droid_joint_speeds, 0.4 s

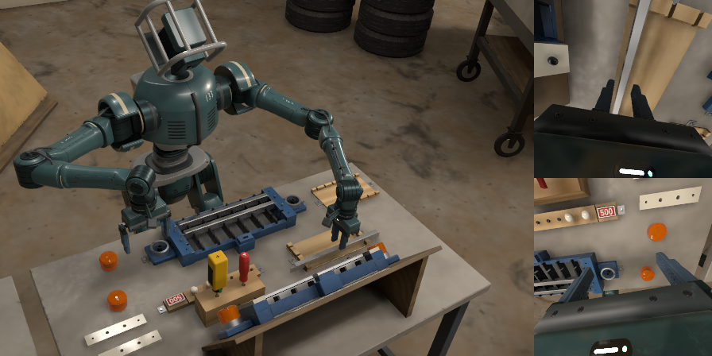R joints 100 70 -91 114 -83 95 -135, 401 -316 202, 0 1 -100, 0 -100 -1, 110. L joints 82 28 -92 54 87 -81 -69, 604 242 60, 0 0 -100, -100 10 0, 30. Torso joints 441. Base. Camera 1432 -777 1296, -60 51 -61, 60 80 7

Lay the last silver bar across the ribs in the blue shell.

[0.00, 0.00, 0.00, 0.00, 0.00, 0.00, 0.00, 0.00, -0.09, -0.05, -0.01, -0.09, -0.04, 0.07, -0.03, 0.76, 0.000, 0.000, 0.000, 0.000]
